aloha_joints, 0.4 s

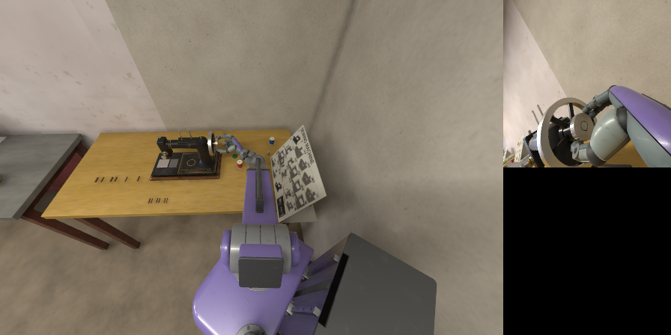R joints 56 63 56 116 -67 -58, 538 -357 990, 82 57 -9, 55 -73 40, 51, tips 15 15 122, 23 80 123, 6 80 123, -8 32 78, -18 32 70. Torso joints 697. Base. Head -55 52. Camera -2 108 1669, 35 -50 -79, -82 -58 0
[0.980, 1.092, 0.056, 2.019, -1.163, -1.009, 0.54, 0.015, 0.015, 0.122, 0.023, 0.080, 0.123, 0.006, 0.080, 0.123, -0.008, 0.032, 0.078, -0.018, 0.032, 0.070, 0.697, 0.000, 0.000, 0.000, -0.958, 0.908]

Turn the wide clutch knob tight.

[0.976, 1.053, 0.091, 2.157, -1.366, -1.358, 0.54, 0.015, 0.015, 0.122, 0.023, 0.080, 0.123, 0.006, 0.081, 0.123, -0.008, 0.031, 0.077, -0.018, 0.032, 0.071, 0.697, 0.000, 0.000, 0.000, -0.958, 0.908]
